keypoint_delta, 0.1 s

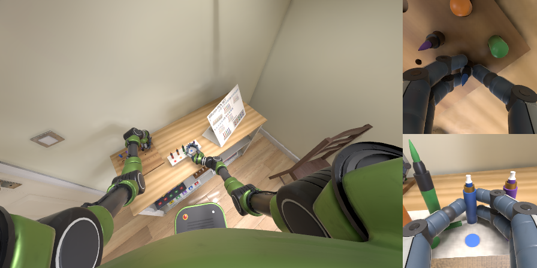R -88 874 453, -59 10 80, 81 -1 59, 8, tips 0 -12 144, 12 13 146, -12 13 146. L -400 909 481, -3 100 -7, 24 7 97, 4, tips 0 11 144, 12 -12 146, -12 -9 146. Base. Camera 939, 0 84 54, 100 0 0

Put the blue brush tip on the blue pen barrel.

R500500500506500505493500495t500524488i500480491m500481491 L500488500499500496501500504t500489495i500509496m500507497 B500500500
